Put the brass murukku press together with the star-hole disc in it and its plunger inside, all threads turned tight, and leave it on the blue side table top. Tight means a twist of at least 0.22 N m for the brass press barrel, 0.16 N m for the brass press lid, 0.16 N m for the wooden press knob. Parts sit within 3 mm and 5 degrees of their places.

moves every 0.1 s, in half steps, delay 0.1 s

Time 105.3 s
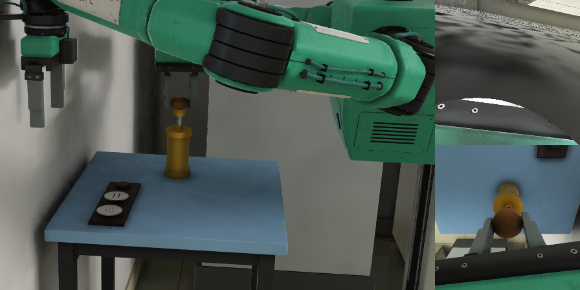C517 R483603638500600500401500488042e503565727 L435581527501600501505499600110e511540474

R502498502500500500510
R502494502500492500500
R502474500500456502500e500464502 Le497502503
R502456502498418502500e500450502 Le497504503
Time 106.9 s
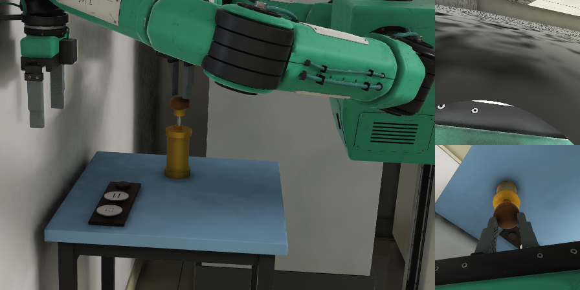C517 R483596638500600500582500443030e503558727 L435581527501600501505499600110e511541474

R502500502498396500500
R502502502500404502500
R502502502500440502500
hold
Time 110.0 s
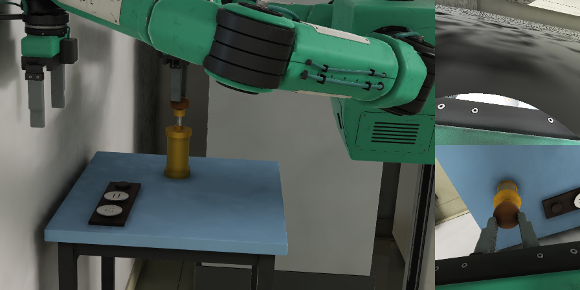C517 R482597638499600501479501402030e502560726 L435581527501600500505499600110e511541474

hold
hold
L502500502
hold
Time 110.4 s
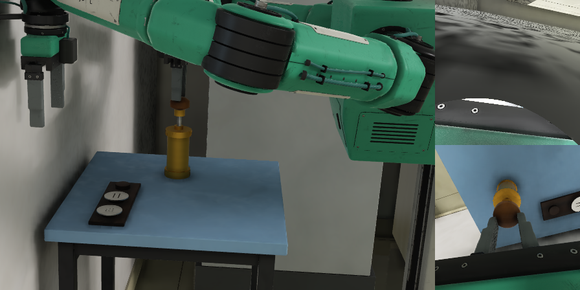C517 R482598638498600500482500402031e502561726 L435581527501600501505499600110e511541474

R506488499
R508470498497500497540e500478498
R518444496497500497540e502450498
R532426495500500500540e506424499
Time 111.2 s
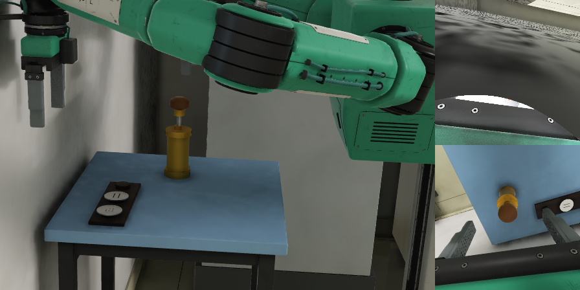C517 R490579636500600500482499402110e503544726 L435581527501600501505499600110e511541474

R510484500
hold
hold
hold
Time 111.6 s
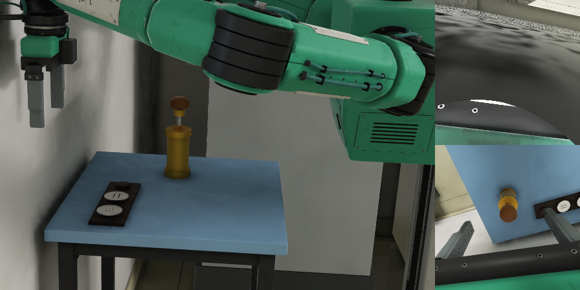C517 R492575635500600500482500402110e504540725 L435581527501600501505499600110e511541474

hold
hold
hold
hold
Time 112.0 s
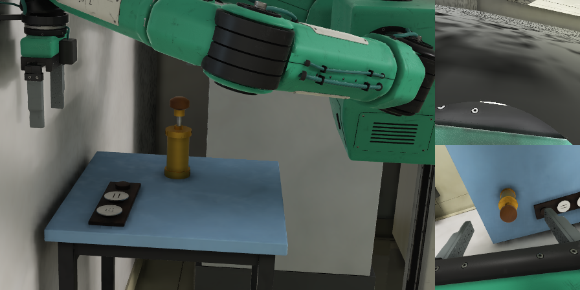C517 R492575635500600500482500402110e504540725 L435581527501600501505499600110e511541474

hold
hold
hold
hold
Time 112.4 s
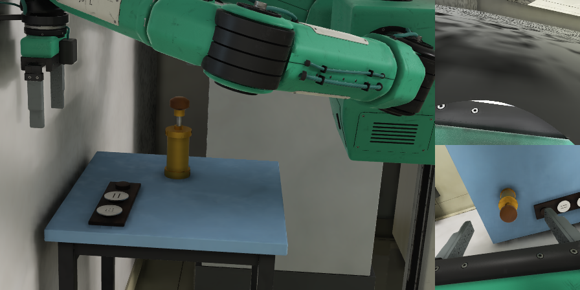C517 R492575635500600500482500402110e504540725 L435581527501600501505499600110e511541474

done
